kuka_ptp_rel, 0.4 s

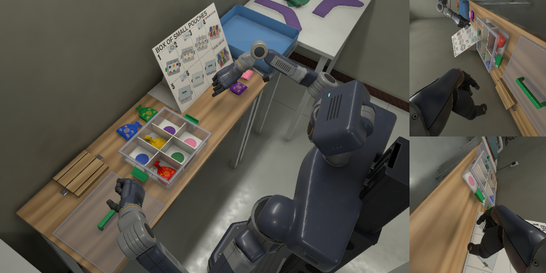R joints 67 78 -70 87 104 -73 -76, 532 -284 82, 42 -2 -91, 12 99 3, 32, tips 15 14 124, 15 79 125, 6 43 74, -10 40 66, -22 39 60. L joints 71 60 -33 100 91 -89 -91, 495 358 192, 81 8 -58, -10 100 0, 24, tips 15 -20 124, 15 -74 126, 6 -43 74, -10 -40 66, -21 -39 60. Torso joints 421. Base. Camera 97 636 1086, 28 -54 -79, -83 -55 9

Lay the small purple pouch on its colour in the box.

R: PTP_REL {A1 0.27, A2 1.56, A3 1.11, A4 -17.42, A5 4.14, A6 -9.96, A7 -15.85}
L: PTP_REL {A1 -0.02, A2 0.08, A3 0.03, A4 -0.03, A5 0.03, A6 -0.01, A7 0.04}
L: GRIP(24.0)
